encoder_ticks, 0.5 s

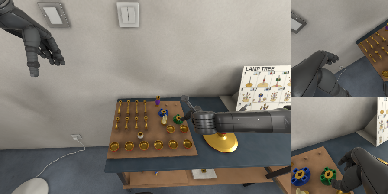R joints 94 57 -116 126 27 -78 150, 477 -250 77, 38 28 -88, 59 -81 0, 26, tips 15 18 125, 15 76 126, 6 43 74, -10 40 66, -21 39 60. L joints 111 48 -63 98 89 -113 49, 445 242 408, -26 0 -97, -97 0 26, 96, tips 15 12 123, 21 -106 124, 4 -106 125, -13 -107 122, -28 -104 102. Torso joints 249. Base. Head -5 39. Camera 117 -7 582, 72 -6 -69, -8 -100 1
3119,2699,726,3485,2352,1159,3749,26,15,18,125,15,76,126,6,43,74,-10,40,66,-21,39,60,3312,2593,1327,3162,3063,762,2605,96,15,12,123,21,-106,124,4,-106,125,-13,-107,122,-28,-104,102,249,0,0,2048,1995,2496

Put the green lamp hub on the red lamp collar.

3079,2642,733,3422,2337,1170,3770,26,15,18,125,15,76,126,6,43,75,-10,40,67,-20,39,60,3312,2593,1327,3162,3063,762,2605,96,15,12,123,21,-106,124,4,-106,125,-13,-107,122,-28,-104,102,249,0,0,2048,1995,2496
